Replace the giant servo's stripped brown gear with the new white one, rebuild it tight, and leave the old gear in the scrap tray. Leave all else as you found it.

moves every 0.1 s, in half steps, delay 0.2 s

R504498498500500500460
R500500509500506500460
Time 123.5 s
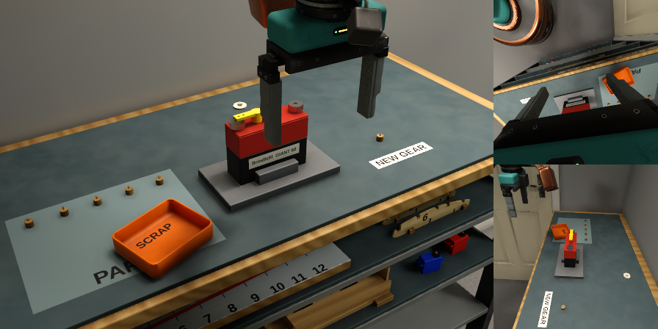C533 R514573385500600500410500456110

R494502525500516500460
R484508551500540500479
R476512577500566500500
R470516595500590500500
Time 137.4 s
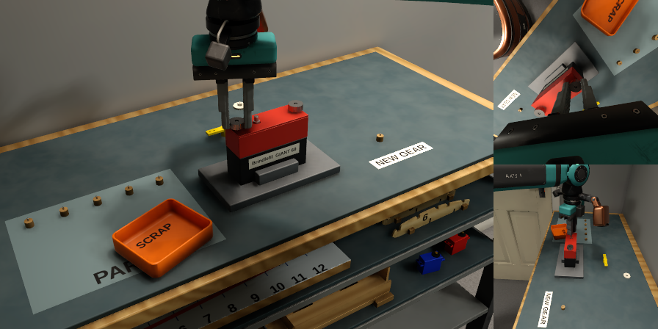C533 R491597428500600500402500478020

R504496498500344500500
R504496498500344500500
R504496498500344500500
R504496498500344500500
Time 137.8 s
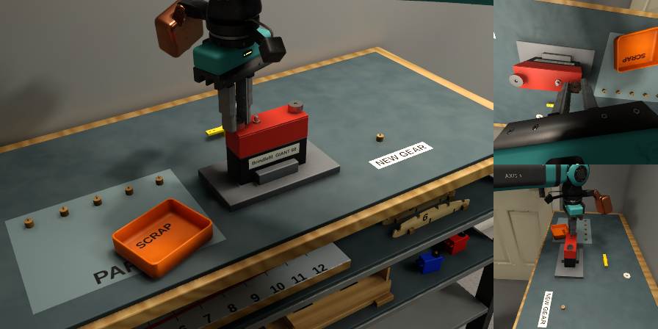C533 R490597428500600500449500414020

R504496498500346500500
R504496498500346500500
R504496498500346500500
R504496498500344500500
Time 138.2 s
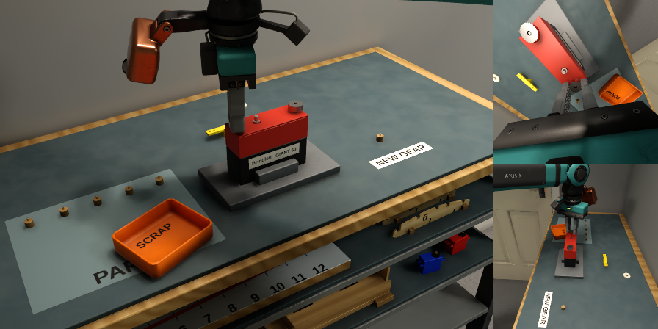C533 R490597428500600500528500404020

R504496498500344500500
R504496498500344500500
R502496499500344500500
R502496499500344500500
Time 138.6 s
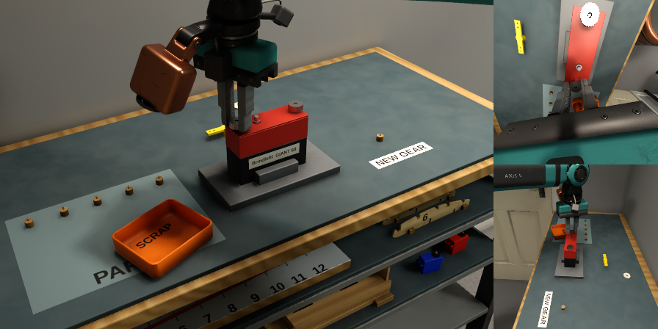C533 R490597428500600500589500454020

R502496499500344500500
R502496499500344500500
R502496499500352500500
R502496499500390500500
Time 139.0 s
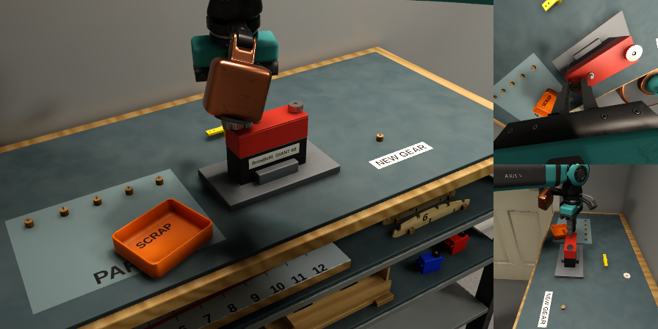C533 R491597428500600500594500533020

R502496499500434500500
hold
hold
hold
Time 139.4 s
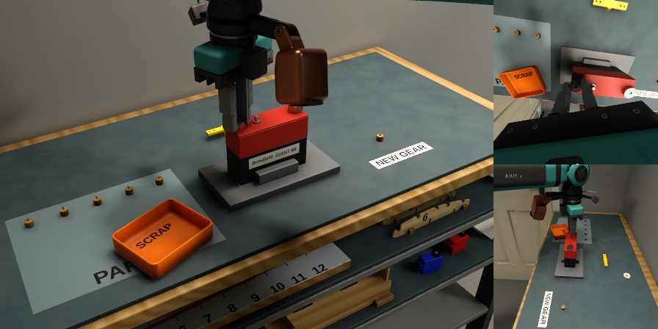C533 R491597428500600500562500579020

hold
R502496499500546500510
R502496499500590500508
R502496499500630500500
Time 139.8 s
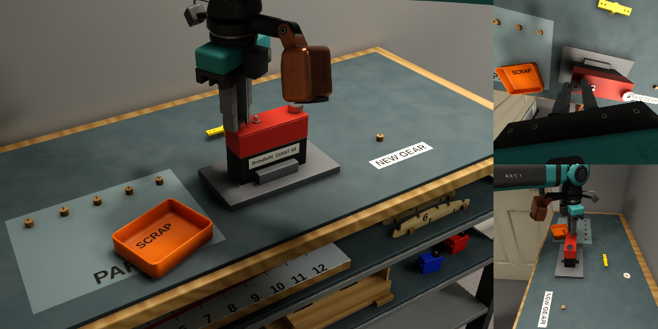C533 R491597428500600500560500580022

R504498500500646500500
R504498500500652500500
R504498500500654500500
R502496499501654502500
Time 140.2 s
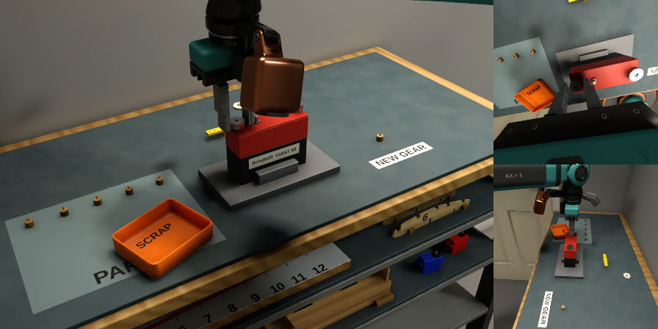C533 R490597428500600500595500530028

R502496499501654502500
R502496499501654502500
R504496498500656500500
R504498498500656500500
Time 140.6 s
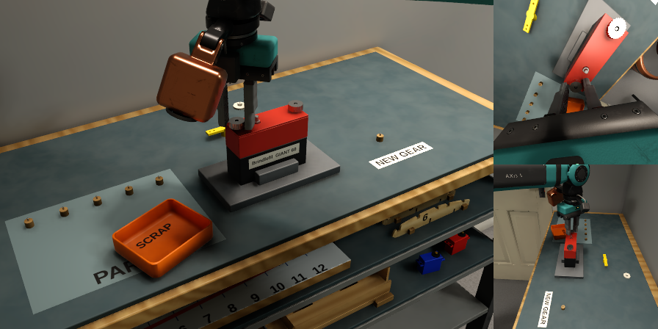C533 R490597428500600500588500452028

R504498498500656500500
R502498499501654502500
R502496499501654502500
R502496499501654502500
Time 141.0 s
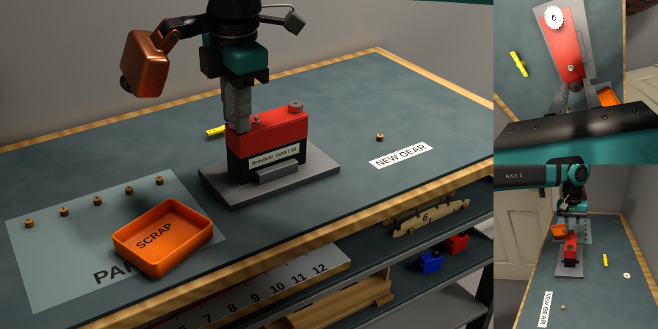C533 R491597428500600500525500403028

R504496498500654500500
R504496498500654500500
R504496498500654500500
R502496499500654500500
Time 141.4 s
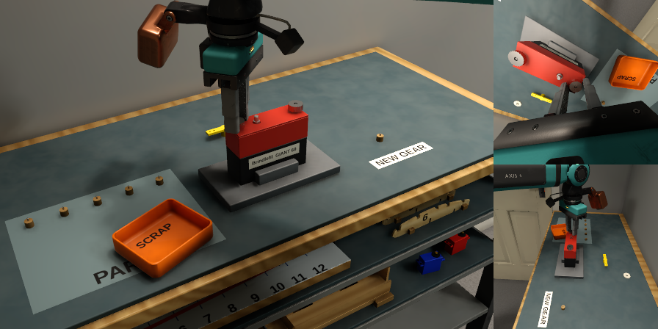C533 R491597428500600500447500415028

R502498499500654500500
R502498499500654500500
R502498499500656500500
R502496499500656500500
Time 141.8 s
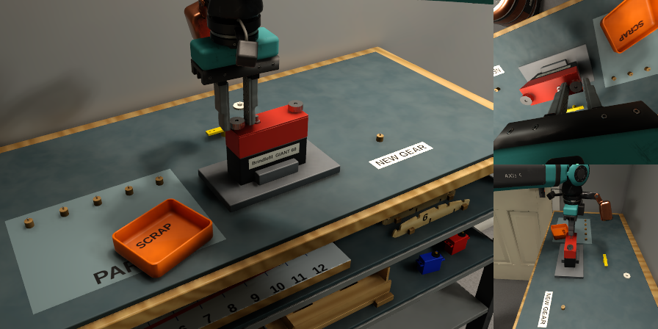C533 R491597428499600500402499479028

R502496499499656498500
R502496499499654498500
R502498499499652498500
R504498498500598500500
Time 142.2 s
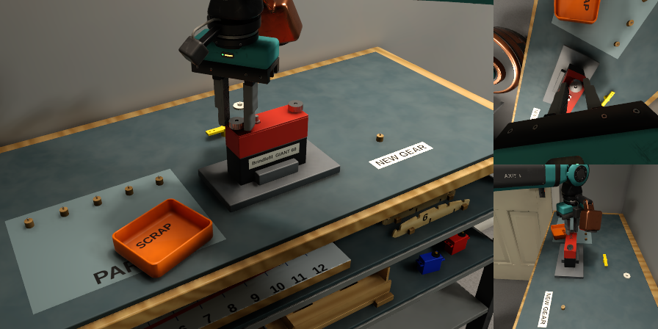C533 R491597428499600500418499557028

R504496498500512500500
R504496498500428500487
R502496499500376500500
R502498499500354500500
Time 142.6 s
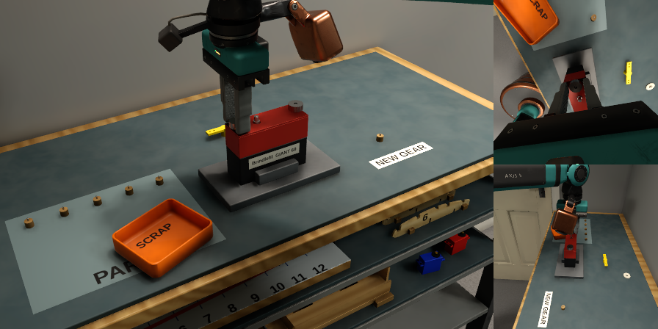C533 R491597428500600500451500587028

R502498499500348500500
R502498499500346500500
R502498499500346500500
R502496499501346502500
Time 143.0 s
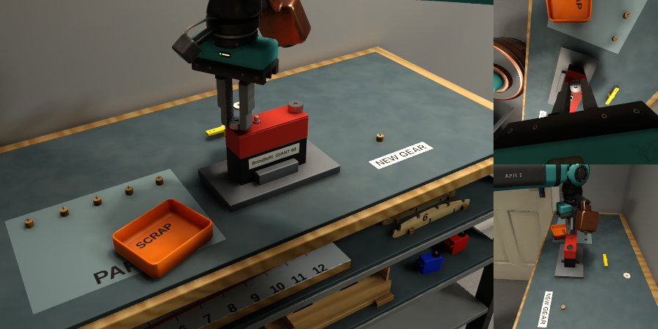C533 R491597428500600500405500532020

R502496499501346502500
R502496499501344502500
R502496499501344502500
R502496499500344500500
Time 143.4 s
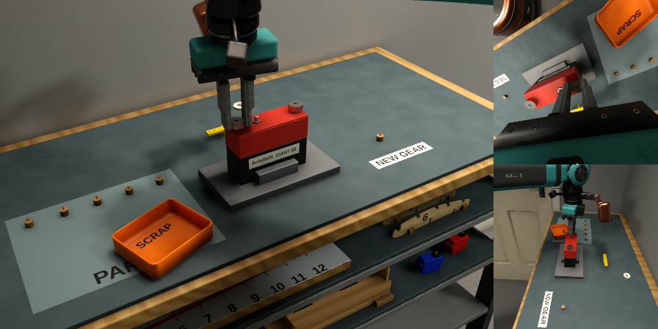C533 R491597428500600500412501453020

R502496499500346500500
R502496499500346500500
R502496499498346501500
R502496499498346501500
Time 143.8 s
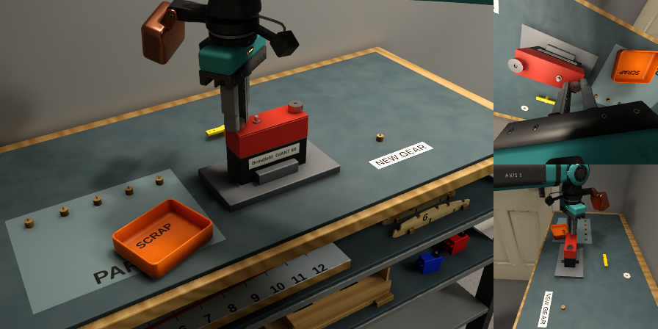C533 R491597428500600501473501404020

R502496499498346501500
R502496499498346501500
R502496499500344500500
R502496499500344500500
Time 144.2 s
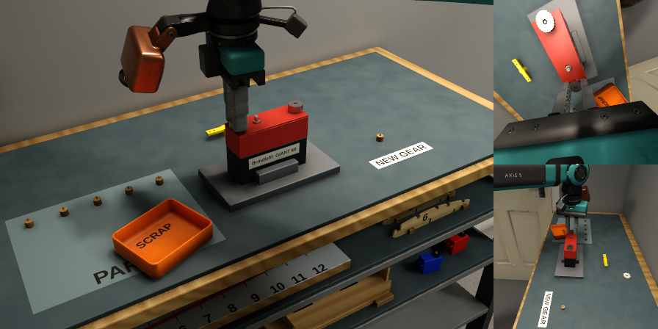C533 R491597428500600501551500414020

R502496499500344500500
R502496499500346500500
R502496499500346500500
R502496499500346500500
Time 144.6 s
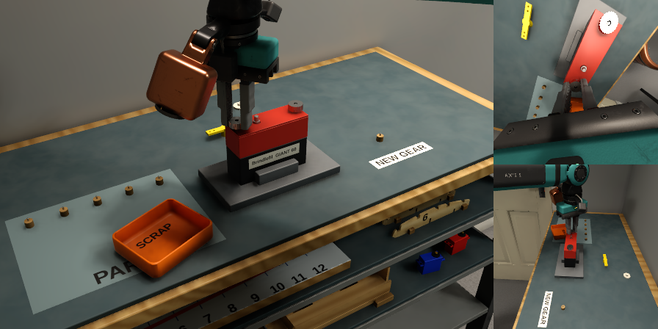C533 R491597428500600500598500478020

R502496499500346500500
R502496499500358500500
R502496499500400500500
R502496499500442500500
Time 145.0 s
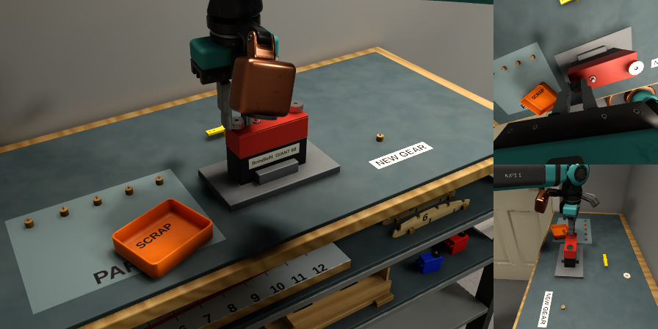C533 R491596428500600500583500555020

hold
hold
hold
hold
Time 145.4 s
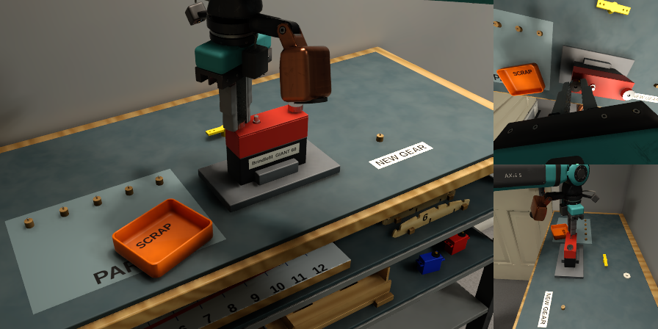C533 R491596428500600500560500580020

R502496499500546500510
R502498499500592500509
R502498499500632500500
R504498498500648500500
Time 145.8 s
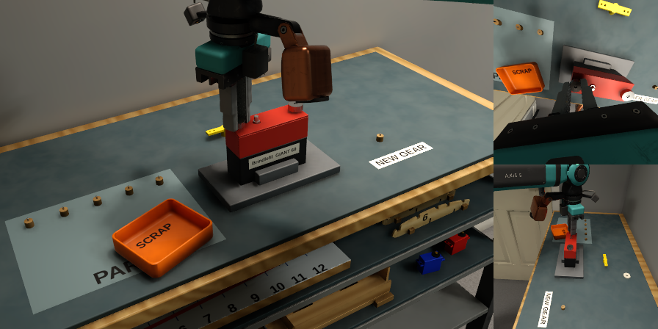C533 R490596428500600500566500575029

R504496500500652500500
R504496498500654500500
R502496499500654500500
R502498499501654502500
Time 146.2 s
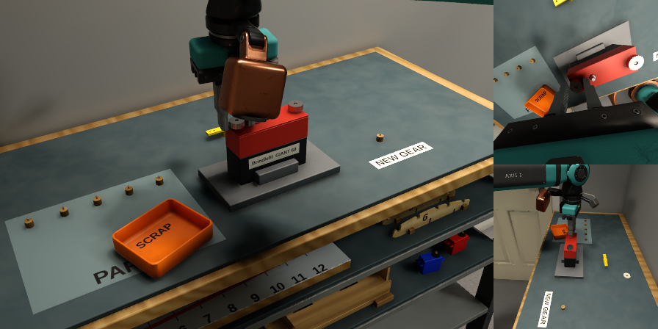C533 R491597428500600500600500510029

R502498499501654502500
R504498498501654502500
R504496498501654502500
R504496498500654500500
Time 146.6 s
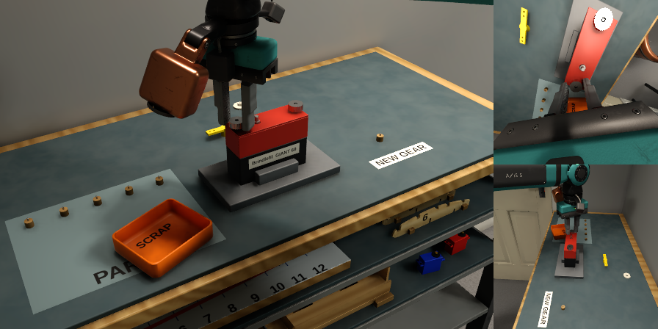C533 R490597428500600500576500435029

R502496499500654500500
R502496499500656500500
R502498499501656502500
R504496498501656502500
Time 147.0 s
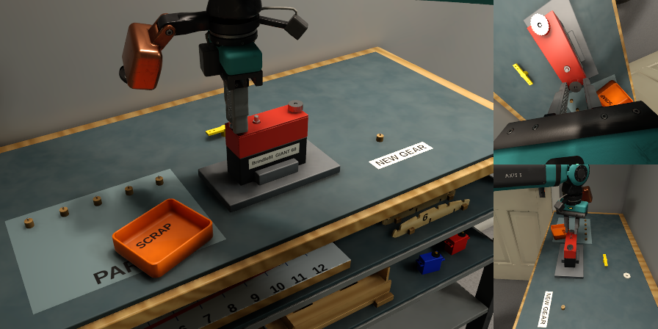C533 R490597428500600500505500400029

R504496498501654502500
R504496498500654500500
R502498499500654500500
R502498499500654500500
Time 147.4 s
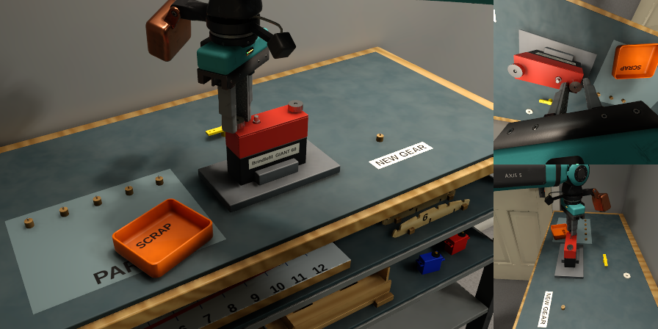C533 R491596428500600500431500428029

R502498499500654500500
R502496499500654500500
R502496499499654498500
R502496499499654498500
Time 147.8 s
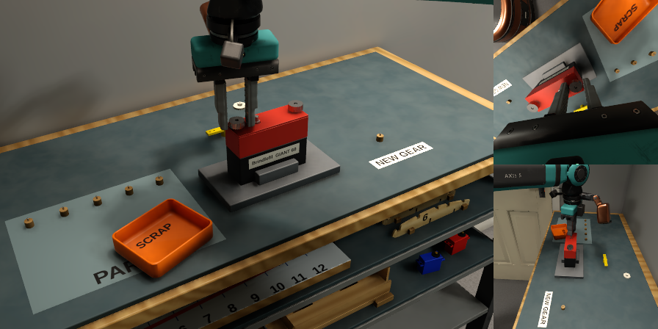C533 R490597428499600500400499500029

R502496499499654498500
R504498500500654500500
R504496500500600500500
R504498498500512500500
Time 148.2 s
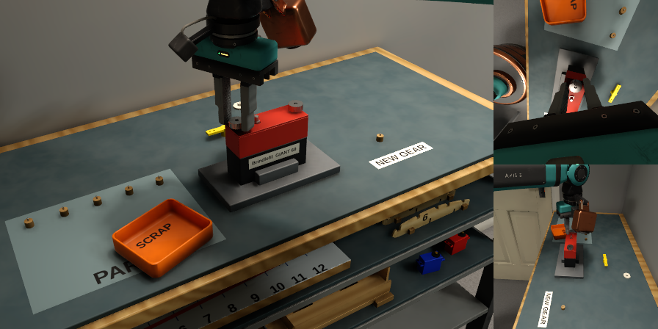C533 R490597428500600500431500572029

R502496499500428500487
R502498499500376500500
R502496499500354500500
R502496499500348500500
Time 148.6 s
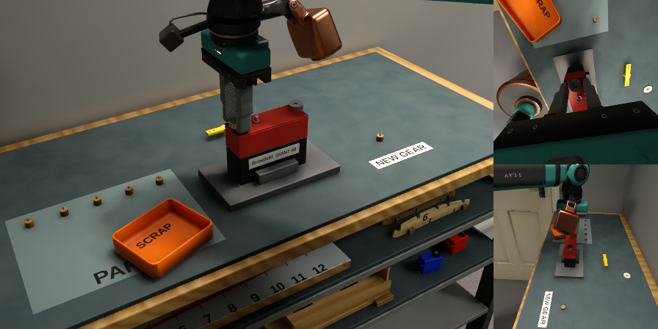C533 R491597428500600500438500579021

R502496499500346500500
R502496499500346500500
R502496499501346502500
R502496499501346502500
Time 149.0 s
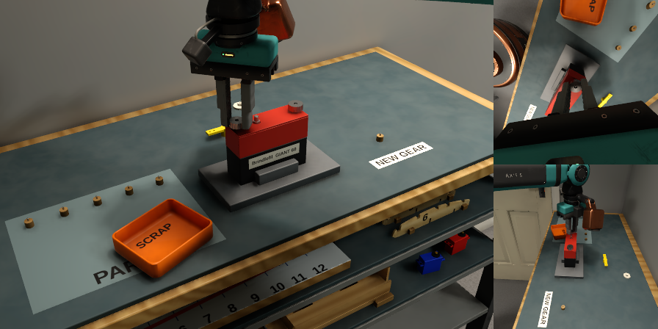C533 R491597428500600500401500512020

R502496499501344502500
R502496499501344502500
R502496499500344500500
R502496499498346501500
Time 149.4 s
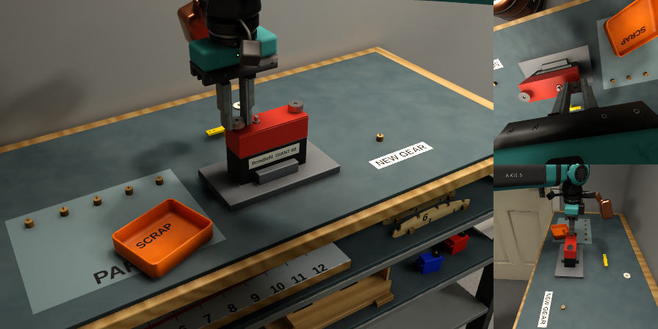C533 R491597428501600500423501436020

R502496499498346501500
R502496499498346501500
R504496498498346501500
R504496498500346500500
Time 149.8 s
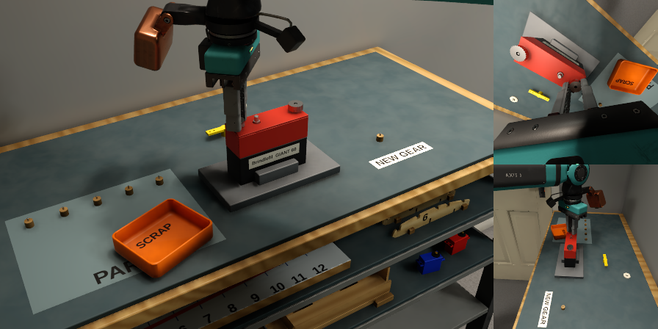C533 R490596428500600500493500400020

R504496500500346500500
R504496500500344500500
R504496500500344500500
R504496500500346500500
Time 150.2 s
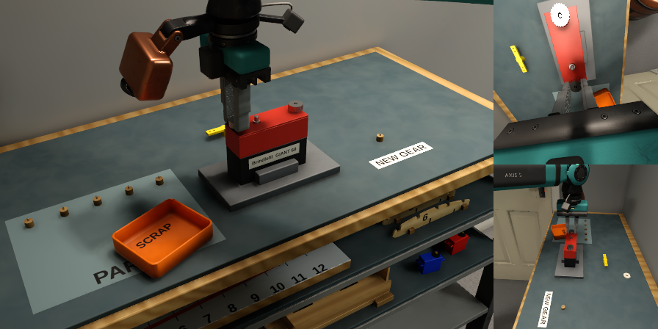C533 R490596428500600500567500426020

R503496501500346500500
R503496501500346500500
R503496501500346500500
R503496501502346499500
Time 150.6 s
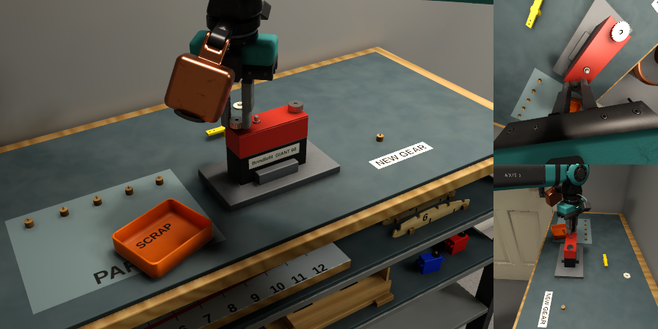C533 R491596428500600500600500498020

R503496501502358499500
R503496501502398499500
hold
hold
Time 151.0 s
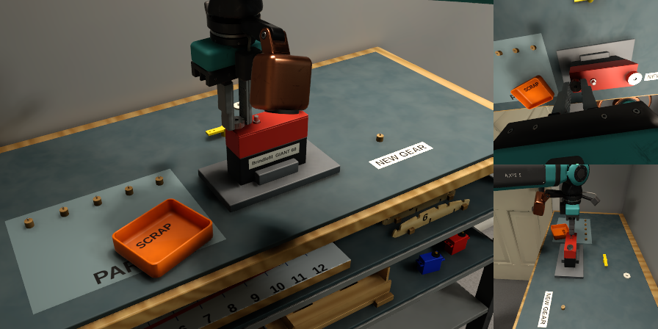C533 R491596428500600500573500569020

hold
hold
hold
R502496499500546500510
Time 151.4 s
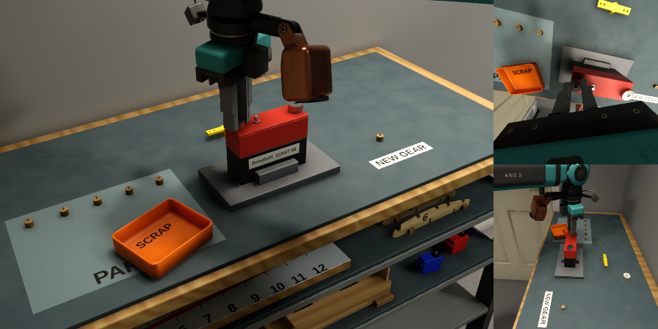C533 R491596428500600500560500580020

R502496499500590500509
R502496499500630500500
R502498499500646500500
R502498499500652500500
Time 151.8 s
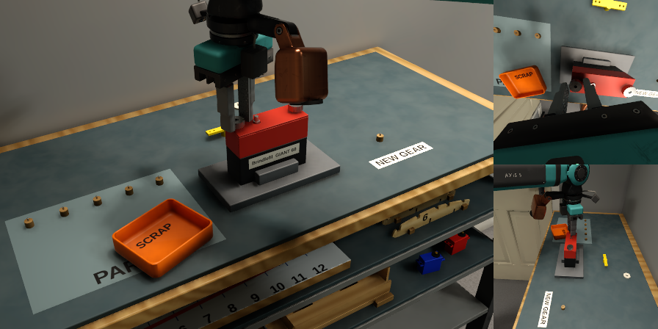C533 R491596428500600500577500563029

R502498499500654500500
R502496499500654500500
R504496498501656502500
R504496498501656502500
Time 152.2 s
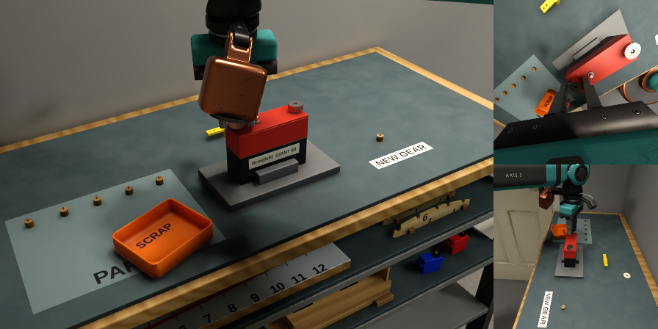C533 R490596428500600500599500490029

R504496498501656502500
R502496499500654500500
R502498499500654500500
R502498499500654500500
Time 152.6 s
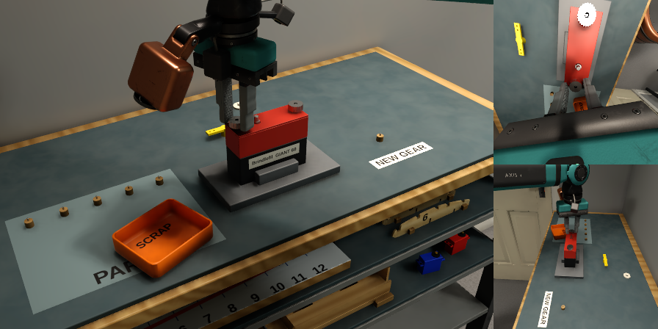C533 R491596428500600500561500421029

R504498498501654502500
R504496498503654501500
R504496498503654501500
R502496499500654500500
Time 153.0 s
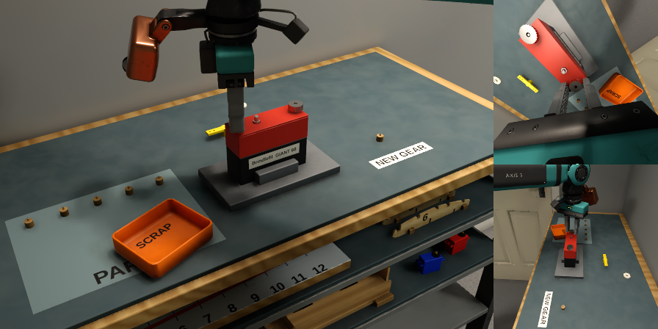C533 R490596428500600500485500401029

R502498499500654500500
R503496501500654500500
R502496499500654500500
R502496499500656500500
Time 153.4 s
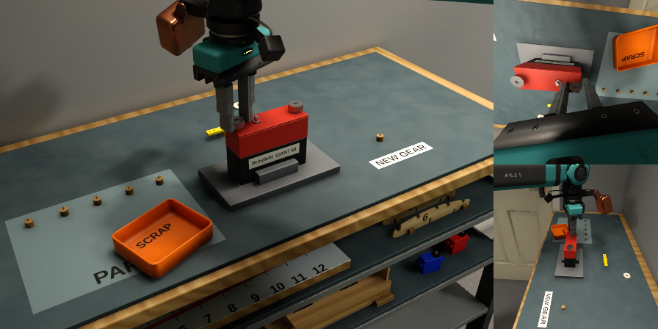C533 R490596428500600500418500443029

R504496498500656500500
R504498498500656500500
R504498498500654500500
R502498499500654500500
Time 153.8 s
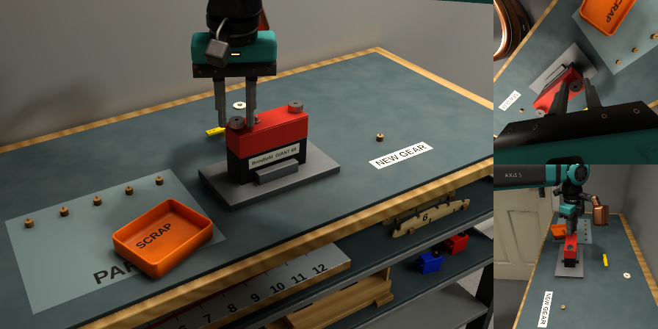C533 R490596428500600500402500520029

R502496499500652500500
R502496499500598500500
R502496499499512498500
R502496499499428498487
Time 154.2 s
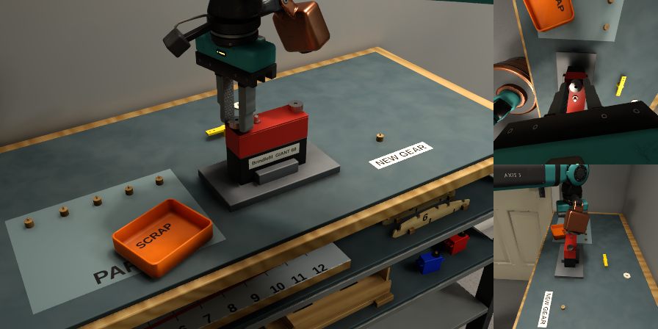C533 R491596428500600500446499584029

R502498499499376498500
R502498499500354500500
R502498499500348500500
R502498499501346502500
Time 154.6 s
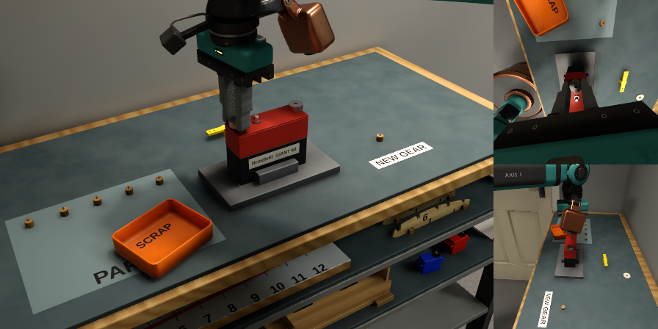C533 R490596428500600500425500566021

R502498499500346500500
R502498499501346502500
R502498499500346500500
R502498499500344500500
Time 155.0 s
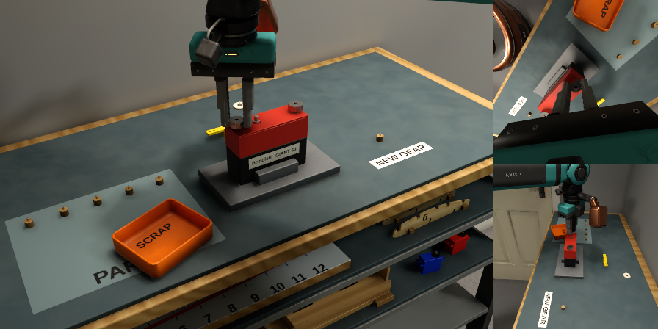C533 R491596428501600500400501492021

R502498499498344501500
R502496499498344501500
R502496499498346501500
R502496499499346503500
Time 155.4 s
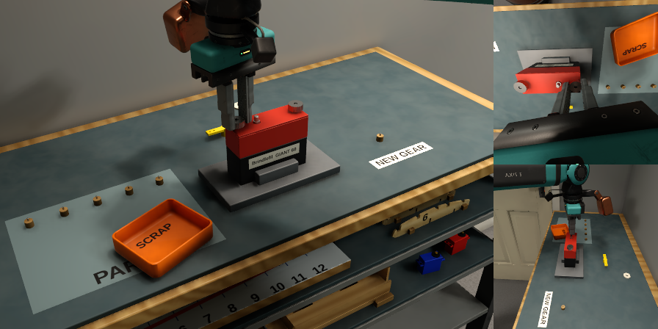C533 R491596428501600500437501422021

R502496499499346503500
R502496499498346501500
R502496499498346501500
R502496499500346500500
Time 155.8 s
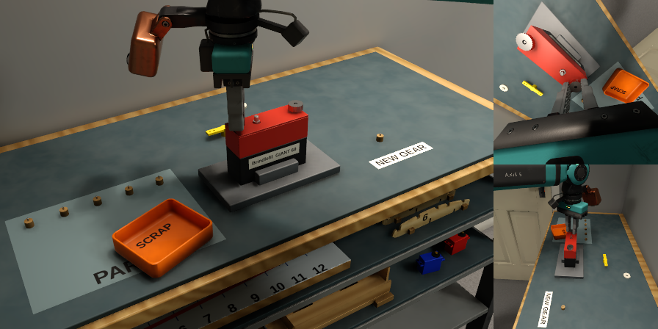C533 R491596428500600501513501401021

R502496499498344501500
R502496499500344500500
R502496499499344498500
R502496499499346498500
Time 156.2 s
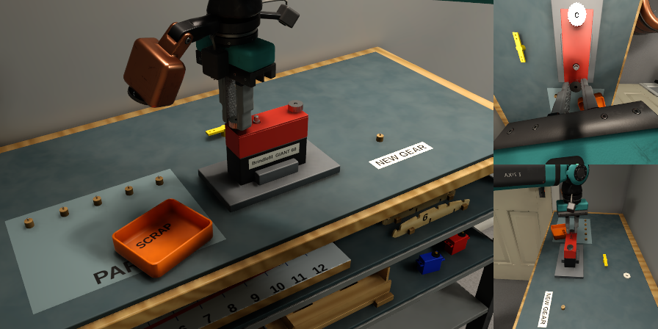C533 R491596428500600501581501441021

R502496499499346498500
R502496499500346500500
R502496499500346500500
R504496498500358500500
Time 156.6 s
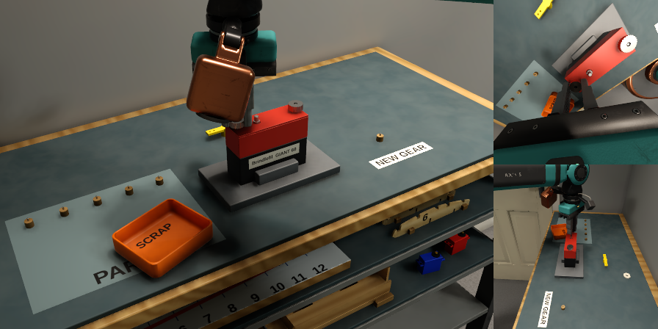C533 R491596428500600500598500518021

R504496498500398500500
hold
hold
hold
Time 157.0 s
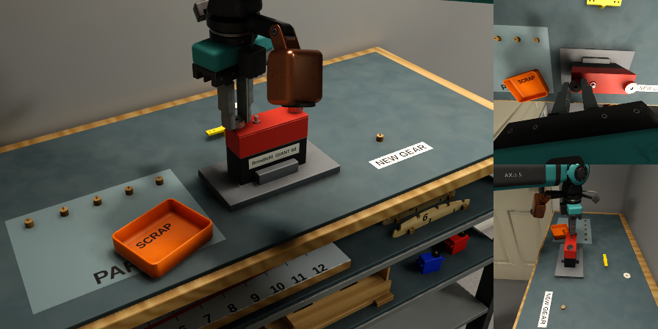C533 R490596428500600500565500576021

hold
hold
R504498498500544500510
R504498498500590500508
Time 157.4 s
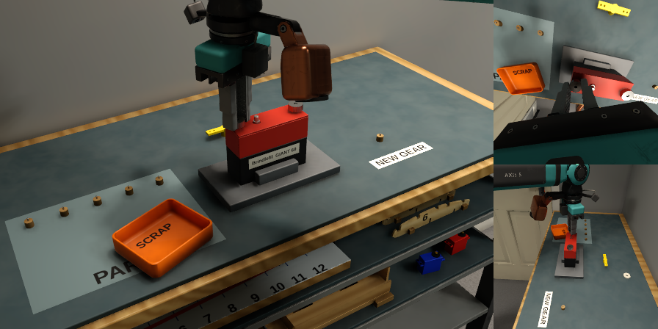C533 R490596428500600500560500580021

R502498499500630500500
R502498499500646500500
R502498499500652500500
R502496499500654500500
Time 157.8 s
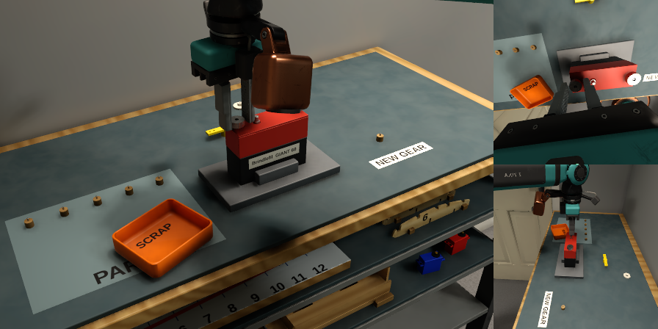C533 R490596428500600500592500539029

R504496498500654500500
R502496499500654500500
R504498498501654502500
R502498499501656502500
